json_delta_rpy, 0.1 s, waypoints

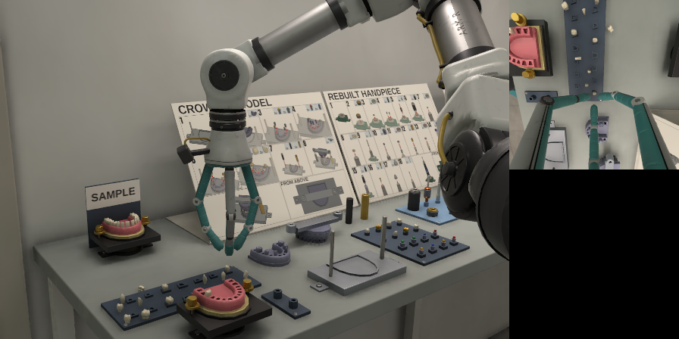R 376 -509 57, 0 1 -100, 5 -100 -1, 19, tips 0 -16 200, 14 8 200, -14 8 200. Base. Camera 390 366 417, -6 -97 -25, -100 6 1

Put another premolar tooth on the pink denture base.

{"arm": {"position": {"x": -0.7, "y": 0.3, "z": -16.2}, "rotation": {"roll": -0.4, "pitch": 0.0, "yaw": -0.4}, "thumb": {"thumb_x": 0.0, "thumb_y": -0.4, "thumb_z": 0.0}, "index": {"index_x": -0.3, "index_y": 0.0, "index_z": 0.0}, "middle": {"middle_x": -0.8, "middle_y": 0.1, "middle_z": -0.1}}, "base": {"forward": 0.0, "left": -0.1, "turn_left": 0.0}}
